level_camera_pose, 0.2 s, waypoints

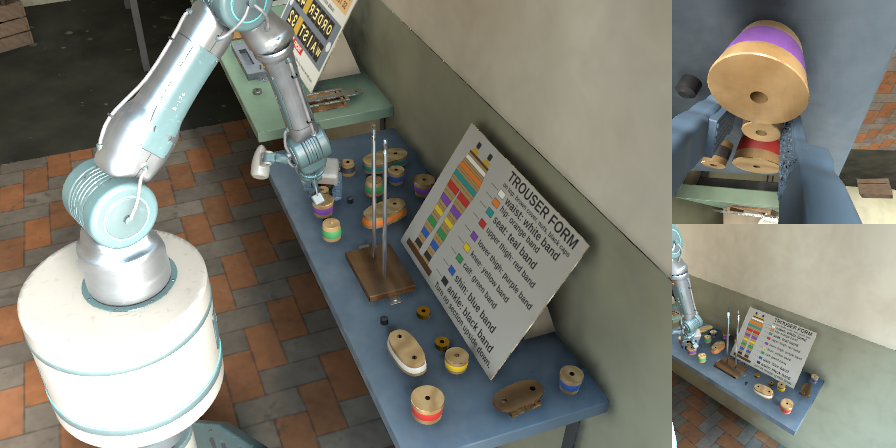R -86 1018 1471, 0 84 55, -99 -6 9, 43. Base. Camera 1041, -2 60 80, 100 4 0
R479755618500584555401494509043 B500500500

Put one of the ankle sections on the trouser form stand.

R479754618500584555401494509026
